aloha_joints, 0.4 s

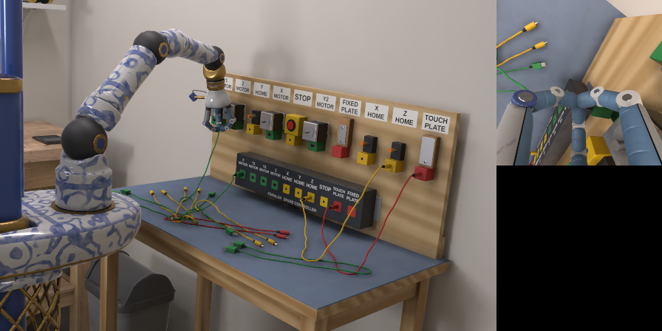R joints -19 42 0 60 -2 65 24, 664 195 208, 23 4 -97, 97 -8 23, 0, tips 0 -10 132, 6 1 132, -7 3 133. Torso joints 577. Base. Camera -687 -1415 582, 66 72 -23, 74 -66 7
[-0.329, 0.732, -0.003, 1.044, -0.040, 1.133, 0.418, 0.00, 0.000, -0.010, 0.132, 0.006, 0.001, 0.132, -0.007, 0.003, 0.133, 0.577, 0.000, 0.000, 0.000]

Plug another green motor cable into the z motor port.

[-0.330, 0.739, -0.001, 1.033, -0.053, 1.121, 0.387, 0.00, 0.000, -0.007, 0.130, 0.001, 0.000, 0.129, -0.001, 0.001, 0.129, 0.577, 0.000, 0.000, 0.000]
